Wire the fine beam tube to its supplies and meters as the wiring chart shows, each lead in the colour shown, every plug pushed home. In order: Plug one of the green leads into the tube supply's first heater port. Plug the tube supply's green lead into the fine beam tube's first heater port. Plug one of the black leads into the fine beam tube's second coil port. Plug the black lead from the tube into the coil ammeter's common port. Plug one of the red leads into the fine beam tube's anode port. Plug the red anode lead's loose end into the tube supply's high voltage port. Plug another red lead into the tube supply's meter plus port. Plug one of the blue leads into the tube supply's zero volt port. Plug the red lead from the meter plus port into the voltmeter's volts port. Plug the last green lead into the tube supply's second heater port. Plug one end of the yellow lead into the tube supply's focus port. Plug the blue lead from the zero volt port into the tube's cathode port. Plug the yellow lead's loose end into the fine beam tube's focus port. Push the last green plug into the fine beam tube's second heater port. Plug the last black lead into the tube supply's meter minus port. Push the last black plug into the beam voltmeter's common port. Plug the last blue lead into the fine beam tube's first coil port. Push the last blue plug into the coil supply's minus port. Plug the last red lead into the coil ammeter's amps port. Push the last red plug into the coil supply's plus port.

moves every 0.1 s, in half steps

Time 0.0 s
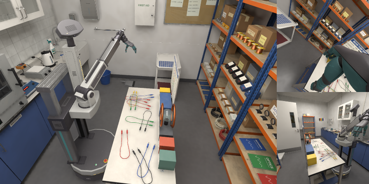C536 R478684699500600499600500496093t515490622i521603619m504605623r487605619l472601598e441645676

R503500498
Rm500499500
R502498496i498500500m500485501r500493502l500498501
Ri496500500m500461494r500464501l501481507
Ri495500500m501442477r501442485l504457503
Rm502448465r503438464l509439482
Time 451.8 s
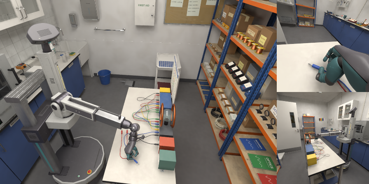C536 R496784420532590471430502428006t518530604i518565605m506536587r491531578l482533570e474737466

R522540483496502491500i500499500l500500501
R516538488t500504498i500495498m500499498r500499497l500499499
R507530493t500500501i500499500m500500501r500500499l500500501
R502524499499500498500t500501500i500498500m500501500
R500520500t500499501i500502501m500501501r500500501
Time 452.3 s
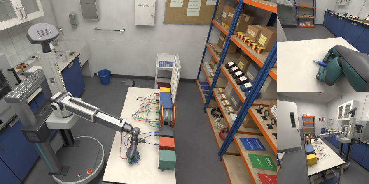C536 R499792417536588469430503429004t518531604i519562603m506536586r491532578l482532570e476745464

R501516502i499503502
Rt499503501i500499502
Rt499504501i500497502
Rt499505501
Ri500497501
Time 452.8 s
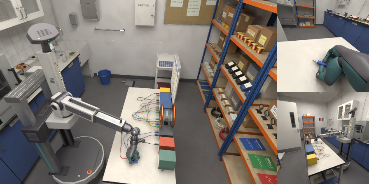C536 R499792417536588469430503429000t520533603i519559603m506536586r491531579l482532570e476745464

Ri499501501
Rt498504499i500497499m500499499r500500498l501500499
Rt499508497i501493497m500498496r500499496l501499496
R502514499t499511495i502490495l502499496
Ri502490495m500498496r500499496l502499496
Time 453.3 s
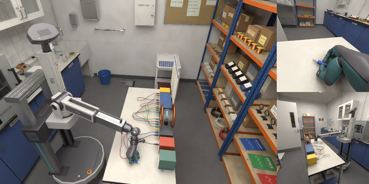C536 R499793418536588469430503429000t520536603i520557602m506535583r491531576l482532567e476745464

Rm500498496r500499496l502500496
Rt499510495i501490495m501499496r500499496l501499496
Rt498510495m501499496r500499496l501499496
Rm500499496r500499496l500499496
Rm500499496r500499496
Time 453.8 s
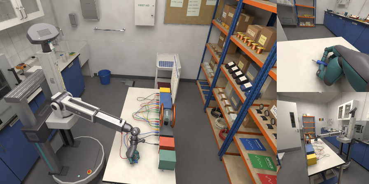C536 R499793418536588469430504429000t521536604i525557603m507533577r492529571l484530560e475745464

Rm500499496r500499496l500500498
R503502498m500499496r500499496l500501498
R505484497501498502500
R511458498501488502500i496491495m500500497r500500496l500501498
R517436501500472500500t501508494i496493497
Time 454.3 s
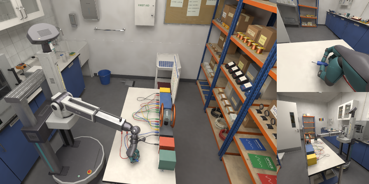C536 R500788417537588471433504426000t517537605i523557603m507532572r492528567l483531557e475741464

R531440504498458501500t502505496i497496498m500501498r500500497
R548460505496448500500t501504497m500501498r500500497
R560476504496444500500t500505496i501494496
R563488505496444500500t500506495i501492495r500501498
R560502504497452499500t500507495i501491495
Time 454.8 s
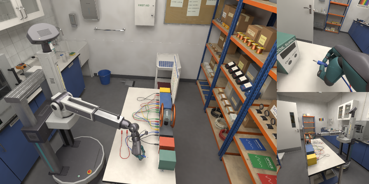C536 R515778420545589490478501402000t519536604i519558603m507533570r492529564l483531556e472733462

R553522502499466498500t500508495i502491495
R542530499499482498500t500509494i502490494
R532524498
R521514499t500507495i502491495
Rt499504497i501494497
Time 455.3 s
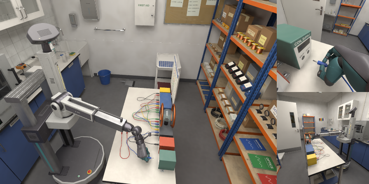C536 R524784420547588495490500401000t518536604i520558603m507533570r492529564l483531556e477738459

Rt499503497i501495497l501500501
Rm500500501l501500502
hold
hold
R509502499
